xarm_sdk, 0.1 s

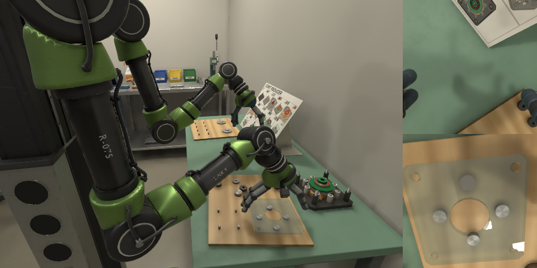R 468 -88 51, 0 0 -100, -98 19 0, 126, tips 0 -89 137, 12 89 137, -12 89 137. L 515 281 171, 17 3 -98, 65 -75 10, 111, tips 0 65 146, 12 -64 147, -12 -64 147. Base. Camera 191 -540 515, 13 90 -41, 99 -16 -3
right.set_servo_cartesian([467.5, -88.1, 50.6, -179.9, 0.0, -100.9])
right.set_gripper_position(850)
right.move_thumb(0.0, -89.0, 136.8)
right.move_index(11.5, 89.1, 136.8)
right.move_middle(-11.5, 88.6, 137.3)
left.set_servo_cartesian([515.5, 280.7, 171.4, 174.4, -8.5, 41.9])
left.set_gripper_position(750)
left.move_thumb(0.0, 64.6, 145.5)
left.move_index(11.5, -63.9, 147.0)
left.move_middle(-11.5, -63.6, 146.8)
base.move(0.0, 0.0, 0.0)

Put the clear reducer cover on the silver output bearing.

right.set_servo_cartesian([467.5, -87.4, 33.0, -180.3, 0.4, -100.5])
right.set_gripper_position(847)
right.move_thumb(0.0, -83.0, 139.8)
right.move_index(11.5, 84.1, 139.9)
right.move_middle(-11.5, 83.6, 140.3)
left.set_servo_cartesian([515.7, 280.7, 171.3, 174.4, -8.5, 41.9])
left.set_gripper_position(754)
left.move_thumb(0.0, 65.4, 145.6)
left.move_index(11.5, -64.5, 147.0)
left.move_middle(-11.5, -63.7, 146.7)
